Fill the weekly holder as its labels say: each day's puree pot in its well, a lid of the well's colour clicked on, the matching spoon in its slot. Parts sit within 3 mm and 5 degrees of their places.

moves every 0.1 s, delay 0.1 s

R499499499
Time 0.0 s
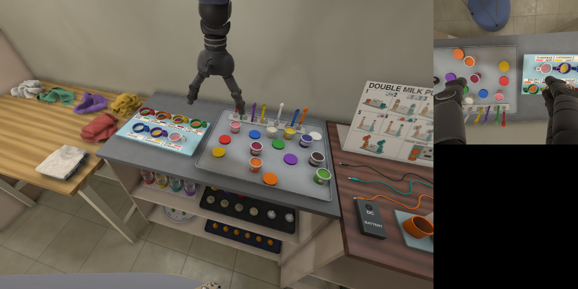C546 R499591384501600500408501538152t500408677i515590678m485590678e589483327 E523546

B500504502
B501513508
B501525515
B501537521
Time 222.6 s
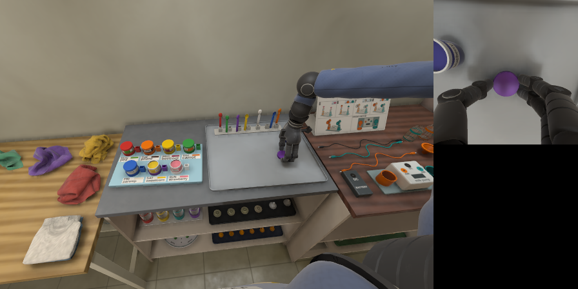C546 R581674401500600499507499400048t500464677i515534678m485535678e659544341 E485546

Ri500496499
hold
hold
R499498499
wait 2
R499497499
hold
R500495498
R500494498
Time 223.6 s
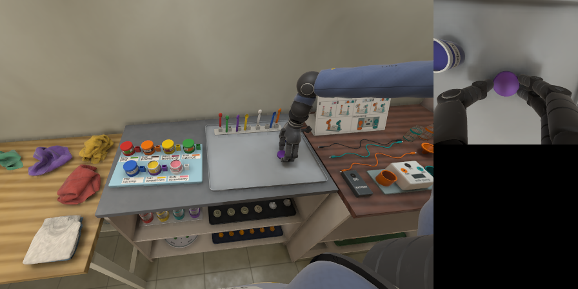C546 R581673401500600499507499400048t500464676i515534678m485535678e659544341 E485546

hold
hold
hold
R499496499
R499494499
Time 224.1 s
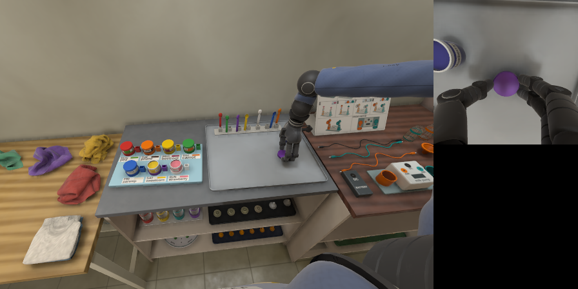C546 R581672401500600499507499400048t500464676i515534678m485535678e660544341 E485546

R499491499
R499488499
R498482499e501493498
R495477498
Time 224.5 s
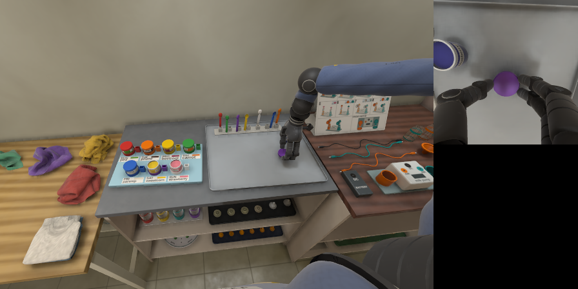C546 R581669401500600499507499400048t500464676i515534678m485535678e660543340 E485546

R487469497
R478464496
R466465494e485484514
R455470492e478483521
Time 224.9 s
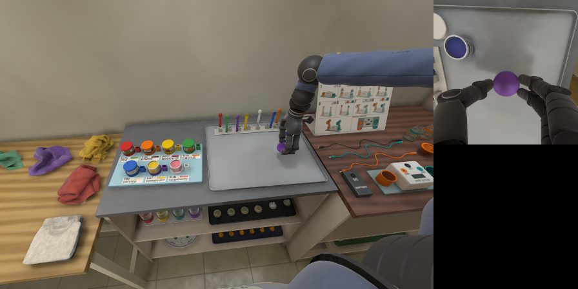C546 R576657400500600499507499400048t500464676i515534678m485535678e659539340 E485546

R448478492e471486527
R444484491e468489529
R443489490e464490530
R443492489e460483529
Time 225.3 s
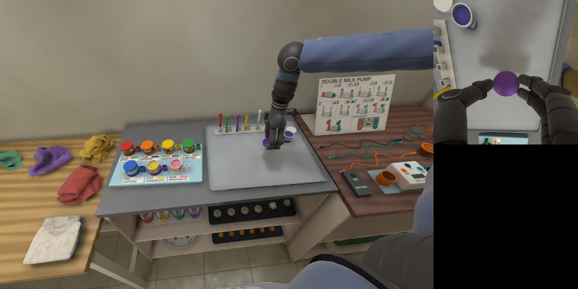C546 R555647397500600499507499400048t500464676i515534678m485535678e647531351 E485546

R444494490e457479528
R444496490e456485527
R443498490e456493526
R444499490e457498524
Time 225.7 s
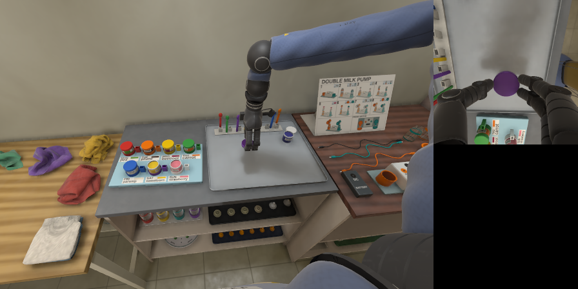C546 R531645393501600499507499400048t500464676i515534678m485535678e627523364 E485546

R444499490e455499523
R444499490e452501522
R444498490e451502520
R444498490e453500517
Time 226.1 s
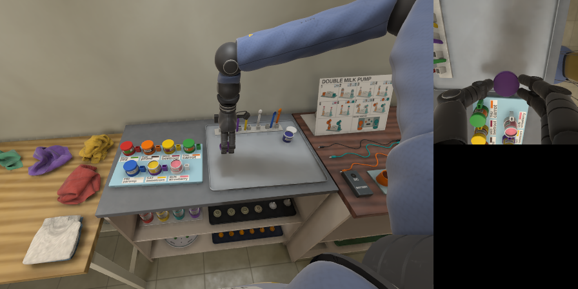C546 R504645388501600499507499400048t500464676i515534678m485535678e600521377 E485546

R444499490e452501515
R443499490e449503514
R443499490e450504512
R443499490e448503509
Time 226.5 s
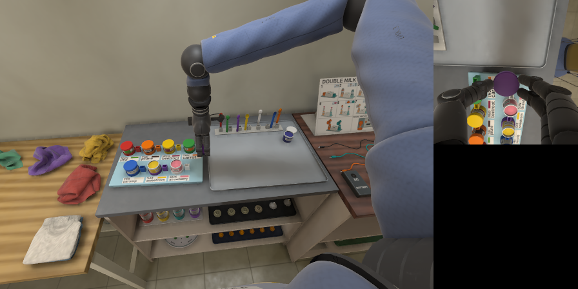C546 R483645385501600499507499400048t500464676i515534678m485535678e583521382 E485546

R444500489e449505507
R444500490e449506505
R445502490e449506503
R446504490
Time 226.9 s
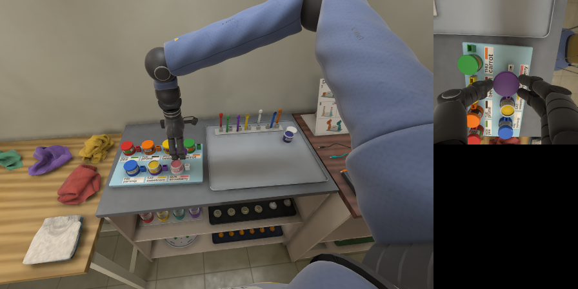C546 R459646381501600499507499400048t500464676i515534678m485535678e559521385 E485546

R451505491
R459506492
R469507494500500501500
R477509495
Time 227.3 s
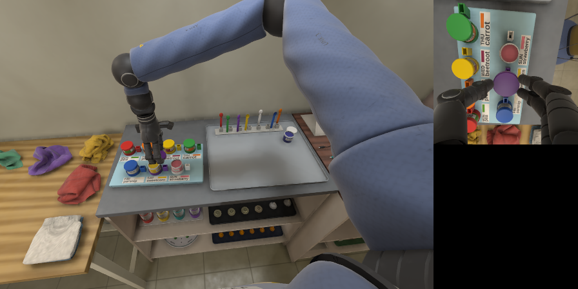C546 R438648377501600499507499400048t500464676i515534678m485535678e539525384 E485546

R486509497
R493507498
hold
R499500498
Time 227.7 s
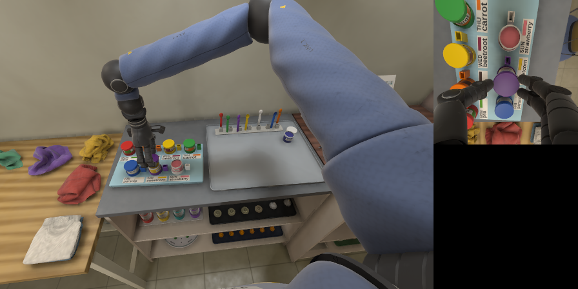C546 R432652376501600499507499400048t500464676i515534678m485535678e532528384 E485546

hold
hold
hold
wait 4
R500504498e498502500
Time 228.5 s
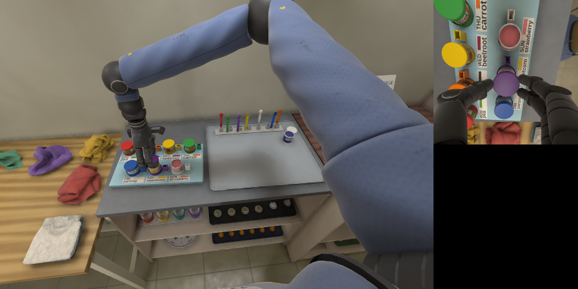C546 R431653376500600499507499400048t500464676i515534678m485535678e532529384 E485546

R501510498
R500511498
R499509499
R499507499
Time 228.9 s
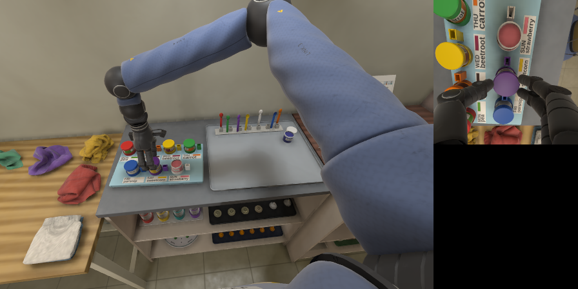C546 R432657376500600499507499400048t500464676i515534678m485535678e531530384 E485546

R500506498
R500504498
R499503499
R499502499
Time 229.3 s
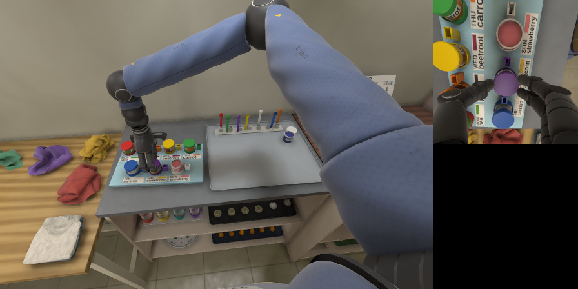C546 R432660376500600499507499400045t500466676i515532678m485534678e531533385 E485546

R499502499t500503500m500497500
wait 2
Rt500502500i500499500m500499500
R499501499t500500499i500499500m500500499
Rt500498500i500502500m500502500
Rt500497500i500503500m500503500
R500499498t500496500i500504500m500504500
R500495499t500491500i500509500m500508500
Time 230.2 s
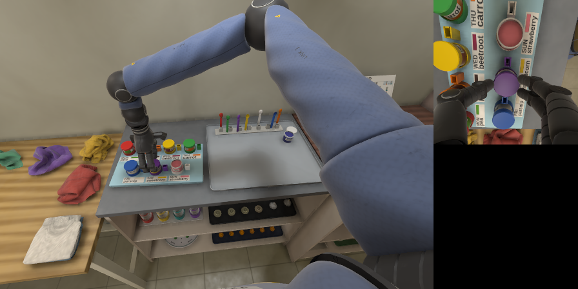C546 R432660376500600499507499400048t500464676i515534678m485536678e531533385 E485546

R499489500501500500500t500489500i500511500m500510500
R499485504t500492500m500507500
R498487515501500500500i500504500
R497492525
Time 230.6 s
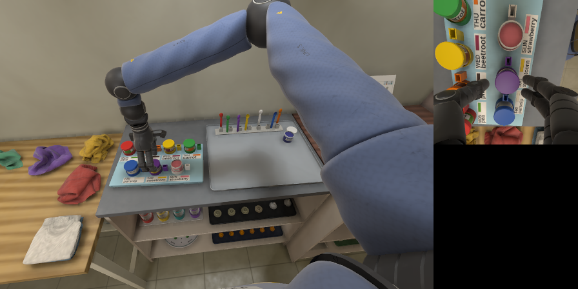C546 R432656377500600499507499400068t500454676i515544678m485545678e532531384 E485546

R498498523
R499502516e498502500
R499507507e496504500
R499509501
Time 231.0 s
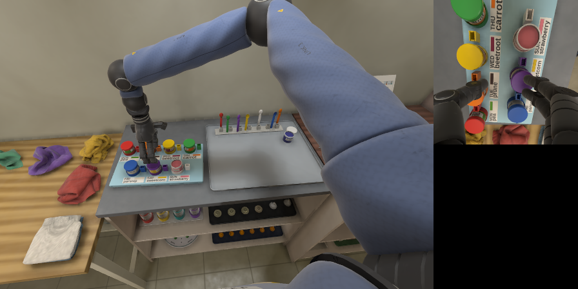C546 R431655386500600499507499400070t500453676i515545678m485545678e532530384 E485546

R499512498
R499511499
R499515499i500501501m500501501
R499517500m500501502
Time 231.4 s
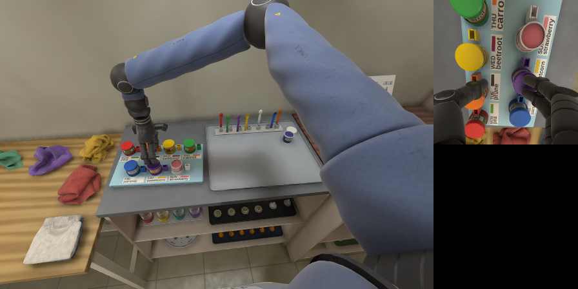C546 R431658387500600498508498400069t500453676i515544676m485545677e531532385 E485546

R499516499i500502503
R499516499i500502503m500502503
hold
Ri500503504m500502504
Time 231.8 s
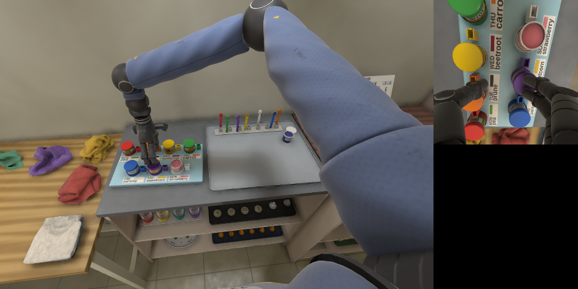C546 R430659388500600495508495400069t500453676i515544676m485545676e530533386 E485546

R500514498
R500506498m500502504
R500496498506502500500i500503503m500503503
R503482499506508500500
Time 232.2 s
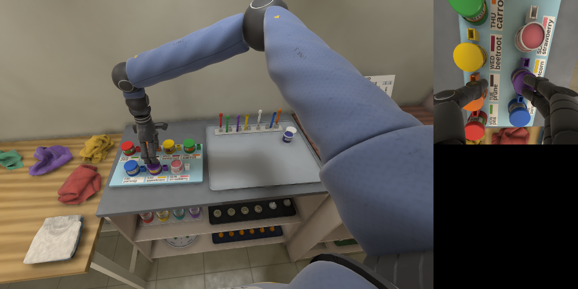C546 R430658388500600495508495400069t500453676i515545678m485545679e530533385 E485546

R509468500505514500500i500502500e515479499
R519462503503517500500i500499498m500499498e519464496
R527468506501518500500i500498498e526469497
R532476509500518500500e533484500
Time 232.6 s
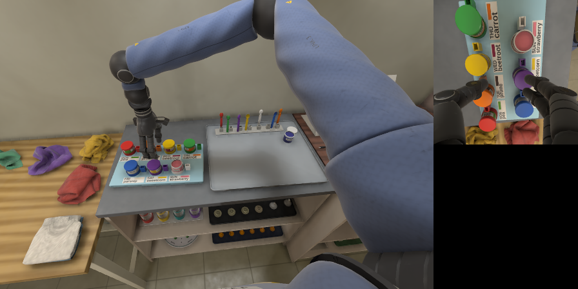C546 R435648388500600500490500401072t500453676i515547680m485547680e537523383 E485546

R536483512500519500500e536493501
R537488513500519500500
R538490512499518499500
R538492512499518499500
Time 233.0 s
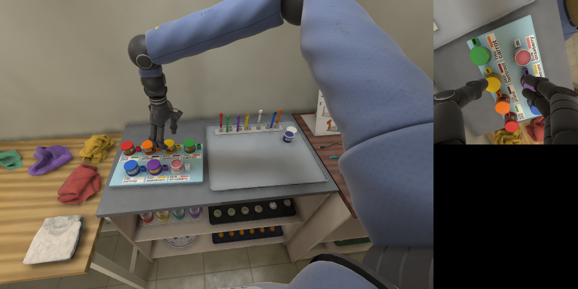C546 R450640394499600500463500407070t500453676i515545678m485546678e552518384 E485546

R538494511500519499500e533493497
R538496511500519500500e531483493
R538496512500518500500e532490494
R539498511500518499500e535503496
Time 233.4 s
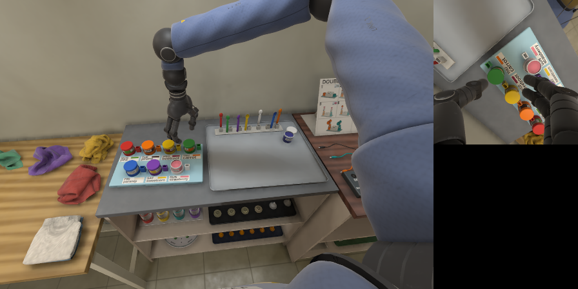C546 R467638399499600500438500422070t500453676i515545678m485546678e568514382 E485546

R539498512500518499500e535506496
R540499513500519500500e536507495
R539499512500518500500e535506494
R539499511500518499500e534506493
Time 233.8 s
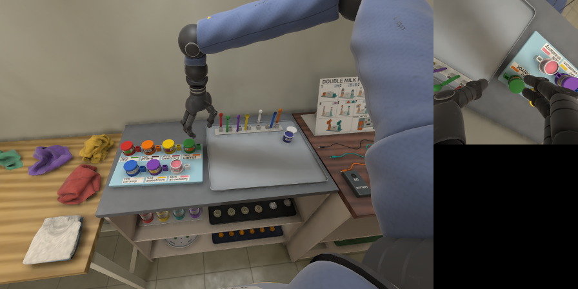C546 R484637405499600500419499442070t500453676i515545678m485546678e584515380 E485546

R539498512500519499500e534506492
R538498512500518500500e532508492
R539499512500518500500e532508491
R539499512500519500500e531507490
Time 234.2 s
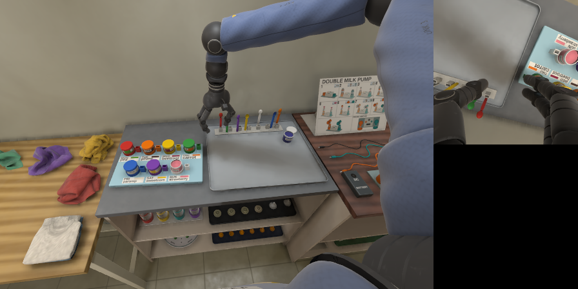C546 R501637411499600500406499467070t500453676i515545678m485546678e599517376 E485546

R538499512500519499500
R538499512500518499500
R538499511500518500500
R540498511500519500500e527507488
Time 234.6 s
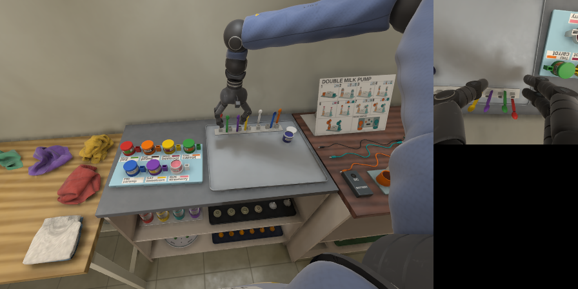C546 R518637417499600500400499495070t500453676i515545678m485546678e612520372 E485546

R540498511500519499500e525505488
R539498512500518499500e524506488
R538499512501518500500e520500488
R539499512501518500500e518493487
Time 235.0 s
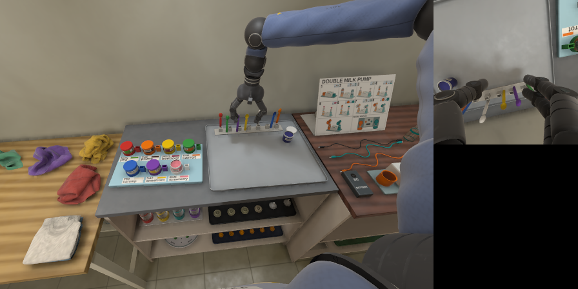C546 R536637423499600500403499523070t500453676i515545678m485546678e624522366 E485546

R538497512500518499500e517496488
R539498511500519499500e518505489
R539499512500519500500e519508489
R540499512501518500500e518508489
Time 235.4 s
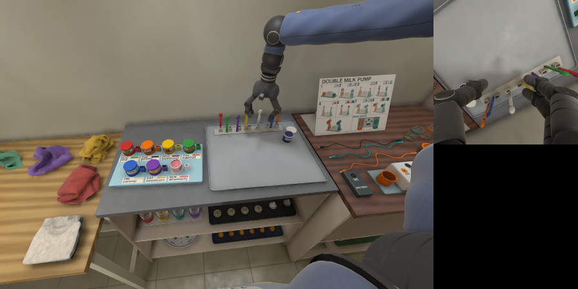C546 R553637429499600500413499549070t500453676i515545678m485546678e632520360 E485546

R539499511501518499500e516508490
R538499511500519499500e515510491
R538499512500519499500e513508492
R538501511500518499500e511508493
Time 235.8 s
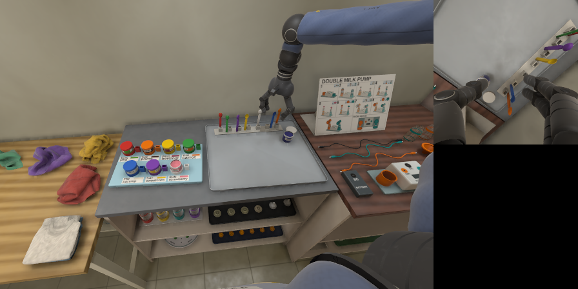C546 R570637435499600500430499572070t500453676i515545678m485546678e640524355 E485546

R539501511501518500500e511508493
R540502512501519500500e511510493
R539503512501519499500e508509495
R538507511500518499500e506511497
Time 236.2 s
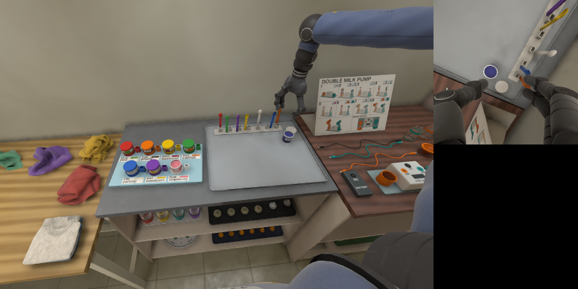C546 R587639440499600501453499588070t500453676i515545678m485546678e646527351 E485546

R534511510500517499500e504511499
R525525507501511499500e501513502
R513539503501504500500e499520505
R505542500e498527507
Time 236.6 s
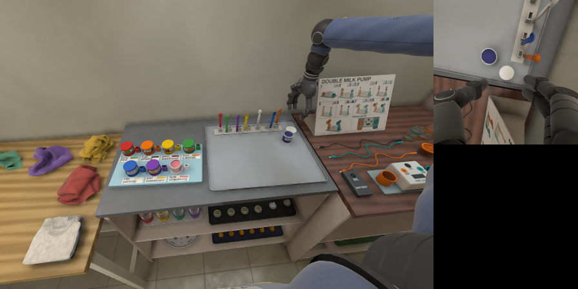C546 R602646445500600500475499597070t500453676i515545678m485546678e648531350 E485546

R501539499e497524507
R499530498
R499522498
R499514498
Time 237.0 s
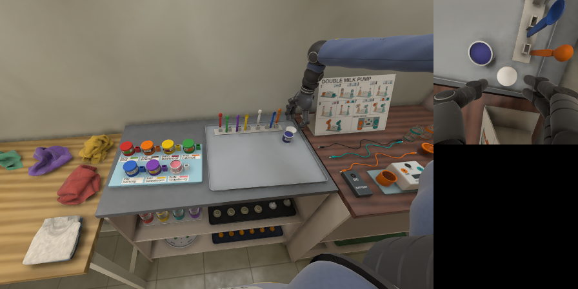C546 R603663446499600500476500597070t500453676i515545678m485546678e647539352 E485546

R499508498
R499504498
hold
hold
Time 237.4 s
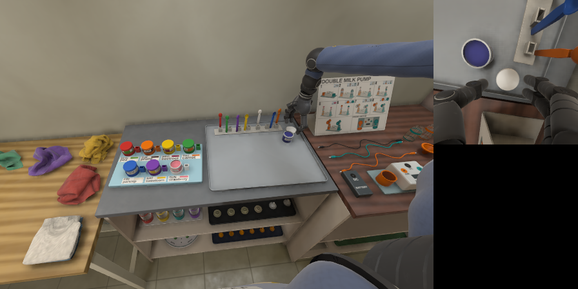C546 R603668446499600501475499597070t500453676i515545678m485546678e647542353 E485546

hold
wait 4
R498503500t500505501i500495500m500495500
R497508502
R497511501i500495500m500495500
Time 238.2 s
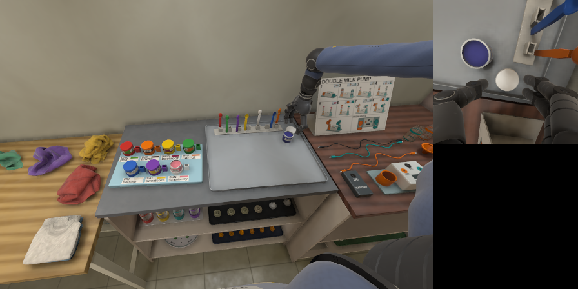C546 R603669446499600501475499597069t500454676i515545678m485545678e647542353 E485546

R498510499t500505500i500495500m500494500
R499506498t500505500i500495500m500494500
R499501499t500506500i500495500m500494500
Rt500506500i500494500m500494500
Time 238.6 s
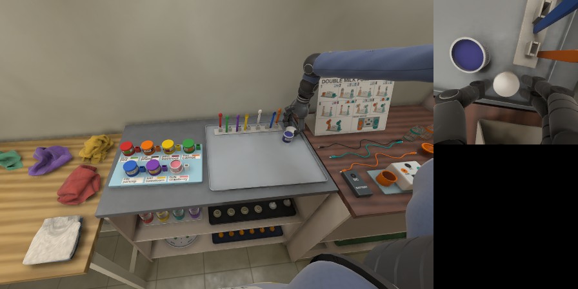C546 R603674446499600501475499597056t500460677i515538678m485538679e646544354 E485546

Rt500506500i500494500m500494500
Rt500501500i500494500m500499500
Rt500503499i500499499m500498499
Rt500506498i500498499m500496498
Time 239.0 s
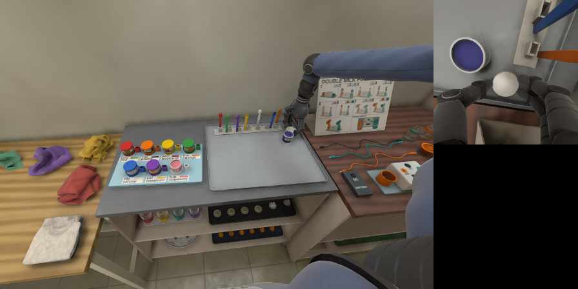C546 R603674447499600501475499597049t500462677i515533679m485535679e645544354 E485546

Rt500510498i500496499m500493499
Rt500510498i500494499m500493499
Rt500507499i500496499m500494499
Rt500505499m500495499
R500498499
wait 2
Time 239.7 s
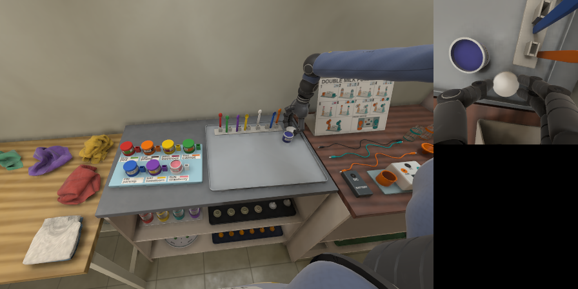C546 R603674447499600501475499597048t500463677i515533678m485534678e645544354 E485546

R499497499
hold
R499495498
R499494498m500495499
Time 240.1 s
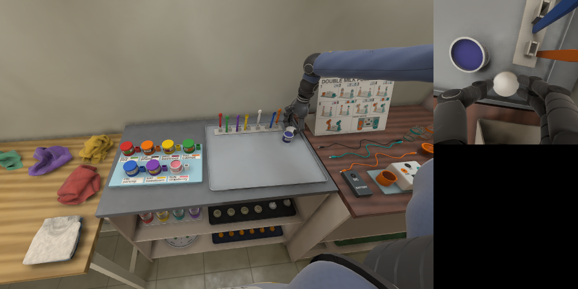C546 R603673447499600501475499597046t500464677i515532678m485534678e646544354 E485546

Rt500505499m500495499
Rt500504499i500498500
Ri500498500m500497500
Rt500503500i500498500
Ri500498500
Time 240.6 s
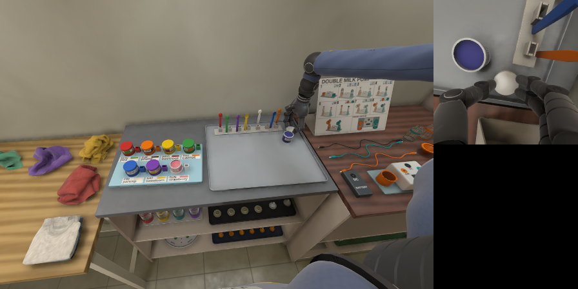C546 R603672446499600501475499597037t500469675i515529677m485529678e646544354 E485546

Rt500499500i500502500m500501500
Rt500492501i500508501m500507500
Rt500488501i500512501m500511500
Rt500489501m500510501
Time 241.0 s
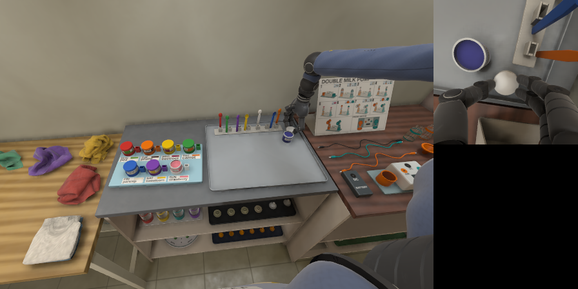C546 R603672446499600501475499597044t500466676i515533678m485533678e646544354 E485546

Ri500506500m500506500
Rm500503500
hold
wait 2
R499501499t500505500i500495500m500495500
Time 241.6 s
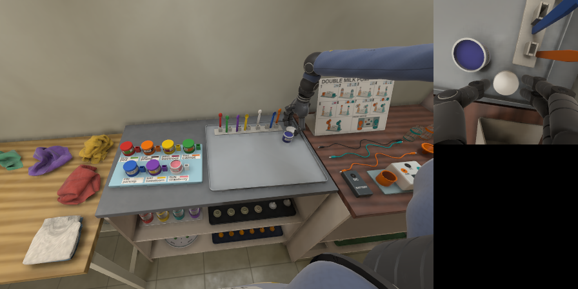C546 R603672446499600501475499597061t500457677i515541678m485541678e646544354 E485546

R499503498
R499502498t500505500i500495500m500495500
Rt500505500i500495500m500495500
Rt500505500i500495500m500495500
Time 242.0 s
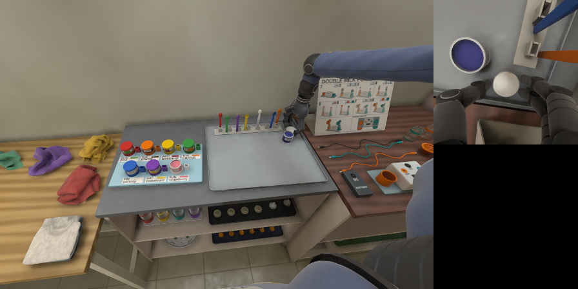C546 R602674446499600501475499597051t500462677i515535678m485536678e646545354 E485546

Rt500501500i500495500m500499500
Rt500502499i500499499m500499499
Rt500504499i500498499m500497499
Ri500499499
Ri500498500
hold
R499498499
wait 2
R499497499
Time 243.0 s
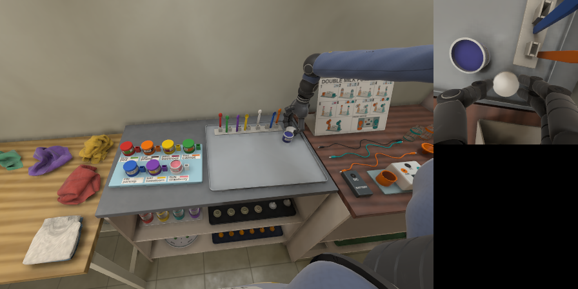C546 R602674446499600501475499597049t500463677i515534678m485535678e646545354 E485546

R499496499e495497504
R500495499e496496503
R499494498e498500502
Rt500503499i500497499
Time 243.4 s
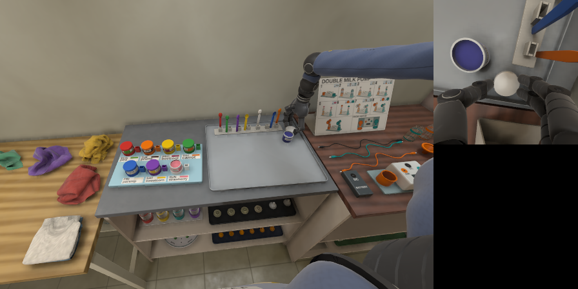C546 R602672446499600501475499597046t500465677i515533678m485534678e645543354 E485546

Rm500498500
R500499499t500502500m500498500
Ri500499500
Ri500499500
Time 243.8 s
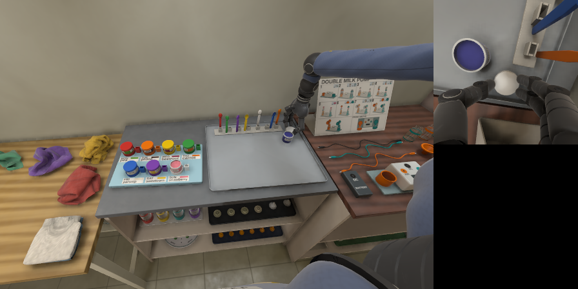C546 R602673446499600501475499597041t500467676i515531677m485531678e646543354 E485546

Rt500501500i500499500m500499500
Rt500498500i500502500m500502500
Rt500493501i500508501m500507501
Rt500489501i500511501m500511501
Rt500491500m500509500
Ri500505500
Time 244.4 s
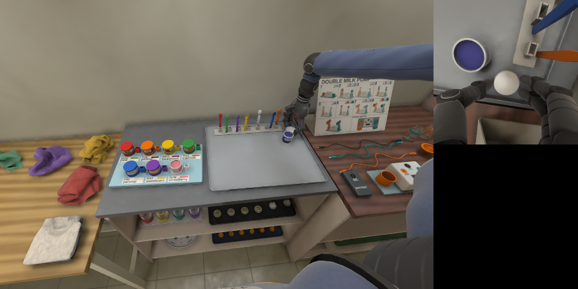C546 R602673446499600501475499597056t500460677i515538678m485539678e646543354 E485546

hold
hold
Ri500501500
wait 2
R499501499t500505500i500495500m500495500
R498503499
R498502499t500505500i500495500m500495500
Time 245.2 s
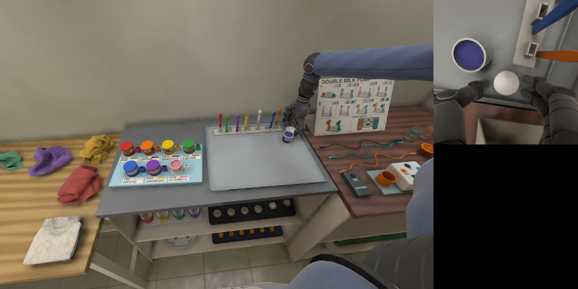C546 R602673446499600501475499597061t500458676i515541678m485541678e645544354 E485546

Rt500505500i500495500m500495500
R500498499t500505500i500495500m500495500
Rt500505500i500495500m500495500
Rt500499500i500494500m500501500
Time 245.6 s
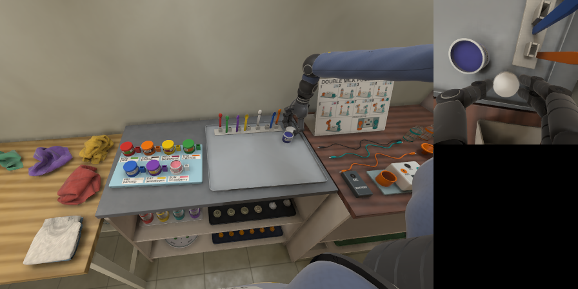C546 R602674447499600501475499597050t500463677i515535678m485536678e645544354 E485546

Rt500503499i500498499m500498499
hold
Rt500505499
Rm500498500
R499497498i500498500
hold
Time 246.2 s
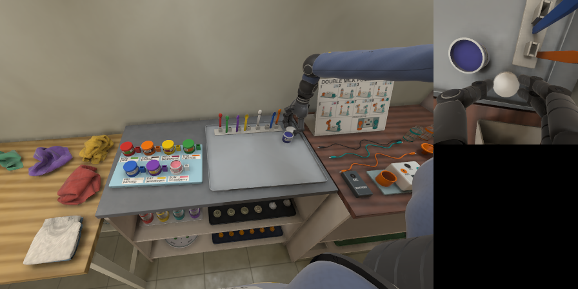C546 R602674447499600501475499597048t500464676i515534678m485536678e645544354 E485546

hold
hold
R499497499
R499495499
R499494499
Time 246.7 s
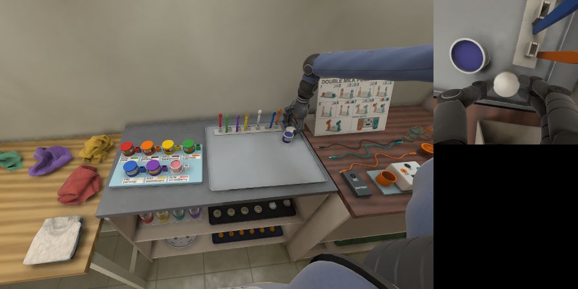C546 R602674446499600501475499597048t500464676i515534678m485536678e645544354 E485546

hold
Ri500498500m500497500
R500498499
Rt500502500i500498500
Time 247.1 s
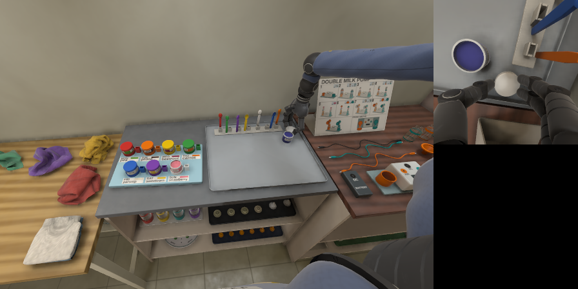C546 R602673447499600501475499597044t500466676i515532678m485534678e645544354 E485546

hold
Rt500501500i500499500m500500499
Rt500499500i500501500m500501500
Rt500497500i500503500m500503500
